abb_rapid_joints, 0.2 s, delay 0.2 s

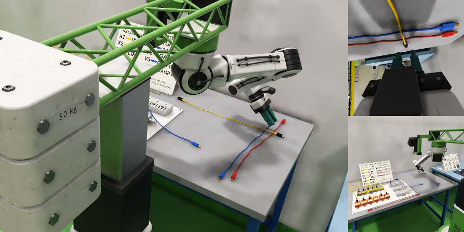R joints 43 95 -132 106 65 -91 -18, 819 -199 912, -1 -70 -71, 100 -2 0, 26. Torso joints 472. Base. Camera -712 -486 1813, 76 39 -53, 50 -86 8
MoveAbsJ [42.7,94.6,-131.6,106.1,65.0,-90.8,-18.1], vmax, fine, tool0;
g_MoveTo 25.6;
Set_torso [472.2];
Set_base [0.0,0.0,0.0];

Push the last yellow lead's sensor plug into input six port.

MoveAbsJ [47.7,87.6,-130.9,100.4,57.2,-90.1,-23.3], vmax, fine, tool0;
Set_torso [473.3];
Set_base [0.1,-0.2,0.0];
